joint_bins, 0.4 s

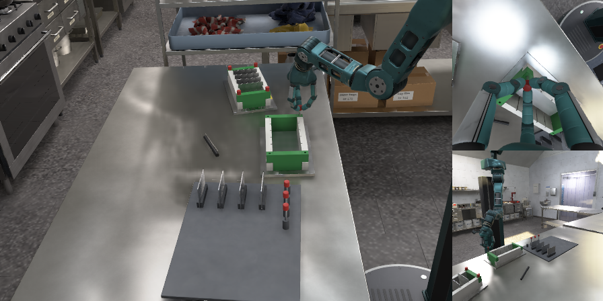R joints 42 17 86 -22 -69 -143, 398 -332 111, 3 0 -100, -24 97 0, 9, tips 0 -13 152, 10 6 152, -12 7 152. Torso joints 830. Base. Camera 490 1200 953, 9 -83 -55, -100 -7 -6

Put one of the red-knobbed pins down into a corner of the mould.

128 127 121 127 135 131 0 128 128 128 128 128 128 128 127 127 128 128 128 128
